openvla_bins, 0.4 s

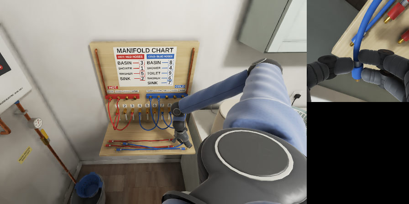R 223 297 1039, 27 63 73, -57 -51 64, 7, tips 0 -17 160, 15 9 160, -15 16 161. Base. Head -48 37. Camera 964, 0 -80 -60

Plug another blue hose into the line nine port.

116 107 112 123 85 91 0 128 128 128 128 128 128 128 128 128 128 128 128 128 128
